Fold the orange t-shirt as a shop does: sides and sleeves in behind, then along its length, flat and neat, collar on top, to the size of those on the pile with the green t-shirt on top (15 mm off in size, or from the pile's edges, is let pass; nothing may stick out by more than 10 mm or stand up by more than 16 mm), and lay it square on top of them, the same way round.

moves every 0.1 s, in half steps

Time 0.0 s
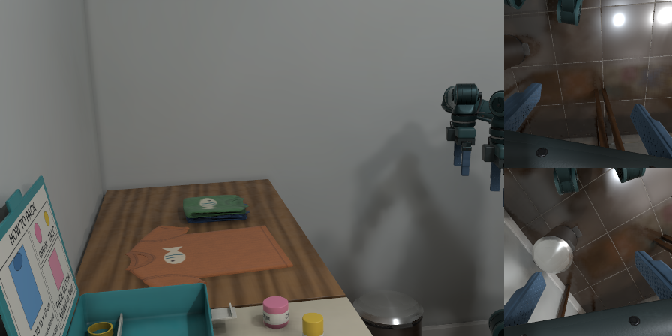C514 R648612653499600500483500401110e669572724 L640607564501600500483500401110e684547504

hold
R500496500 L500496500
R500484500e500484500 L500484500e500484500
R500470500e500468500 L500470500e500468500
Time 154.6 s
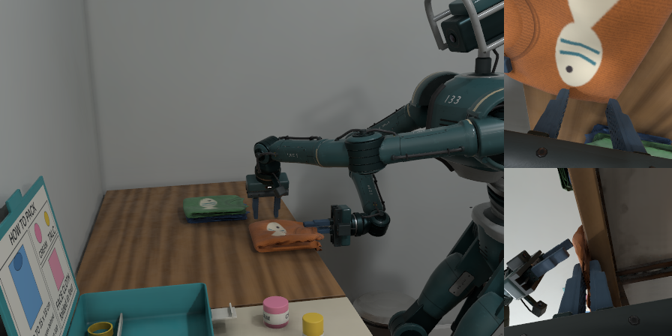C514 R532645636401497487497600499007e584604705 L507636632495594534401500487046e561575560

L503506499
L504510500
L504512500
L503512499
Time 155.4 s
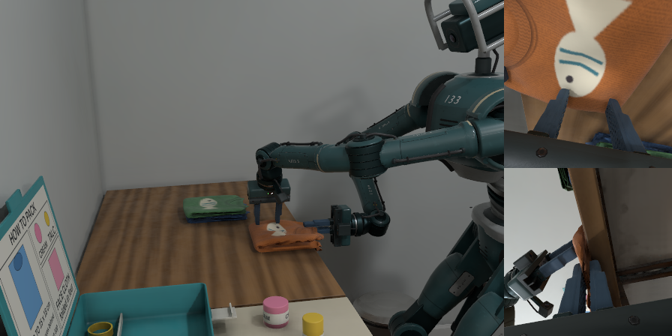C514 R532645636401497487497600499007e584604705 L508640632495594534401500487046e561577559

L500512500
L500512500
L500512500500500500497
L500512500
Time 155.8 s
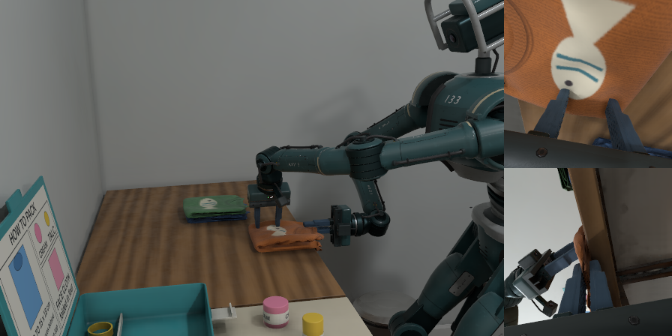C514 R532645636401497487497600499007e584604705 L508643632495594534401500487043e562579560

L500512500
L500510500
L500508500
hold
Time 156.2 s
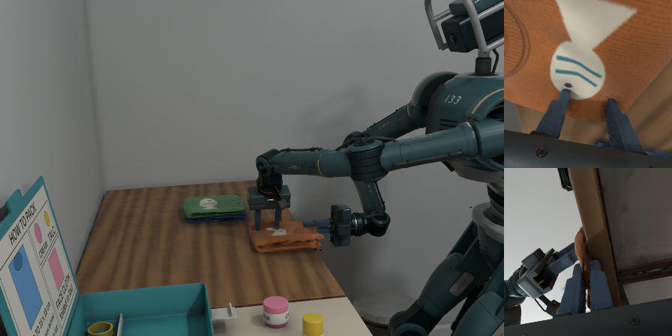C514 R532645636401497487497600499007e584604705 L508645632495594534401500487043e562580560

hold
L500500500500500500503
L500492500
L501484498e494484498
L503476499500500500497
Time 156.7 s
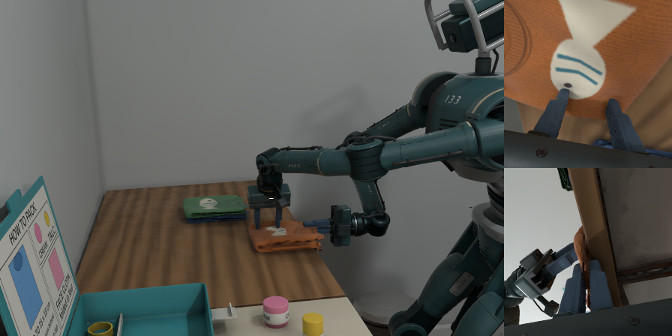C514 R532645636401497487497600499007e584604705 L508643632495594534401500487046e562579560

L502472501500500500495
L504470506
L507470511
L512480515
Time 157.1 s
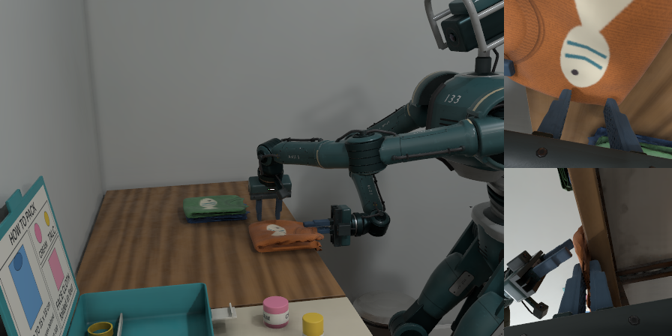C514 R532645636401497487497600499007e584604705 L509637633495594534401500487041e561575559

L515494518500500500495
L513506518
L510512512
L506510507
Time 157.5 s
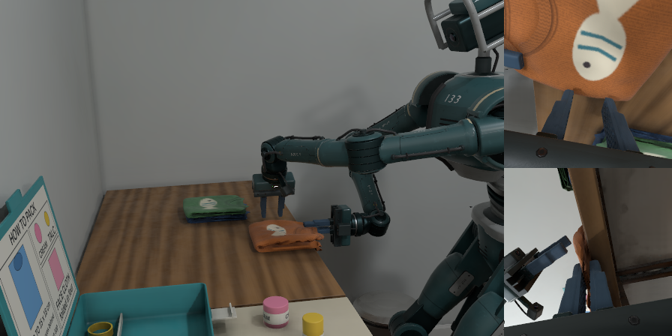C514 R532645636401497487497600499007e584604705 L511637637495594534401500487036e561575560

L503504503
hold
hold
hold
L500506500
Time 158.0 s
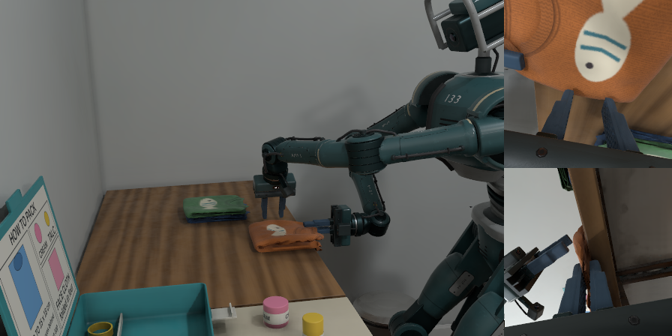C514 R532645636401497487497600499007e584604705 L512638637495594534401500487036e561576560

L500510500
L500512500
L498510499
L498512499
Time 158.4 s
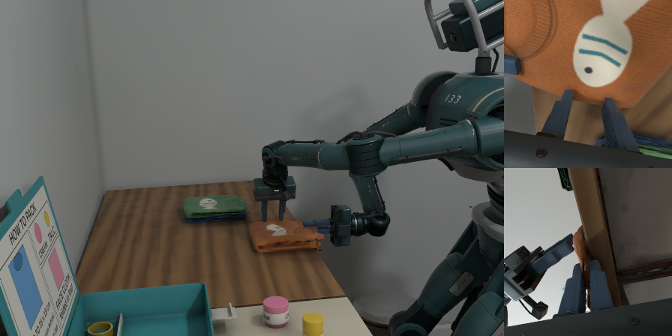C514 R532645636401497487497600499007e584604705 L511640637495594534401500487036e561577561

L500512500
L500512500
L500512500
L501512498
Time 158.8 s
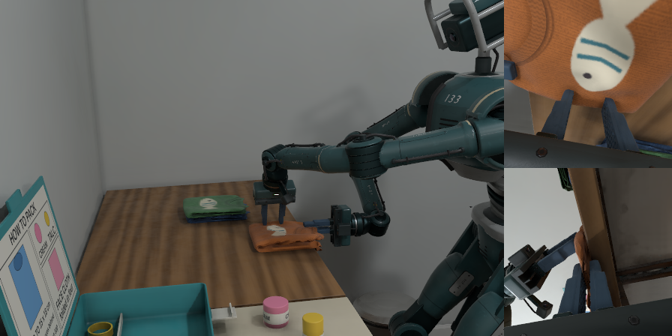C514 R532645636401497487497600499007e584604705 L512643637495594534401500487036e562578561

L501510498
L498510499
L500512500
L500510500
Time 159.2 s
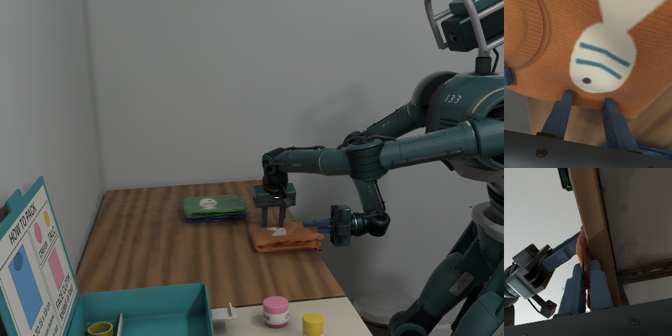C514 R532645636401497487497600499007e584604705 L512645637495594534401500487036e562580561

hold
hold
hold
L501484498
L501464496
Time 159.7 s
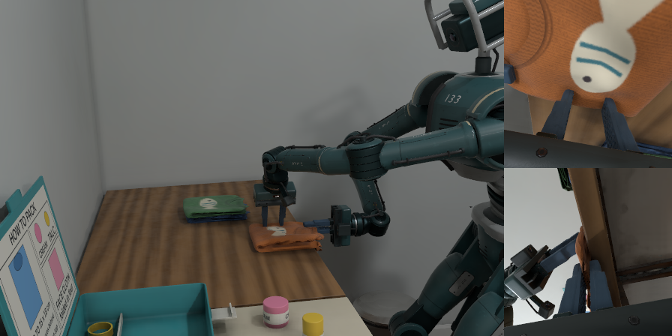C514 R532645636401497487497600499007e584604705 L512642637495594534401500487036e562579561

L502454490496500499500
L504452478492500499500e492462482
L509456459484498503500e490452471
L514460439475498504500
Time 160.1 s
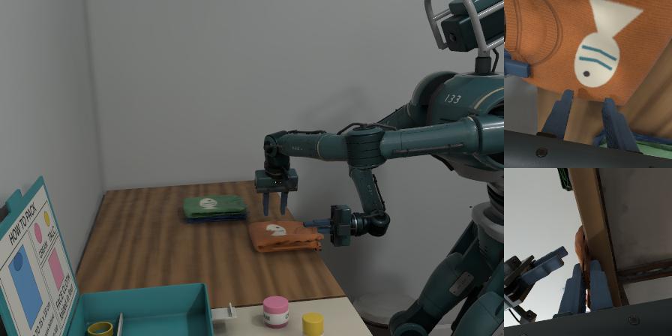C514 R532645636401497487497600499007e584604705 L513633630494597525401497486036e560571556

L519466432473500505500
L522472434474500507500
L524480441475498510500
L525484445478498513500
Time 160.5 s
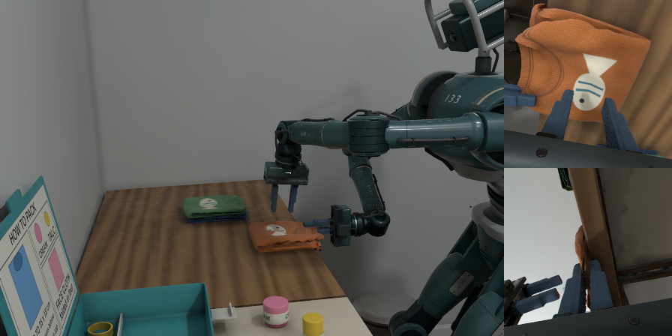C514 R532645636401497486497600499007e584604705 L518627616487599507402488487036e560563547

L524490453480498514500
L522494459484498513500
L515496476491498507500
hold
